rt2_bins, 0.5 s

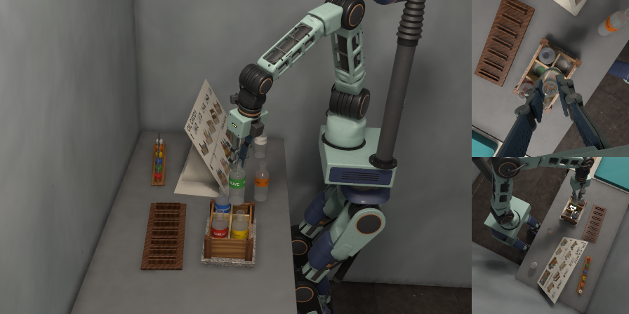R 380 310 284, 13 -15 -98, -70 -72 1, 22. Base. Camera 347 1666 1110, 3 -86 -51, -100 -5 4

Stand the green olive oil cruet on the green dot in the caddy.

0 159 148 105 128 129 131 254 128 128 128
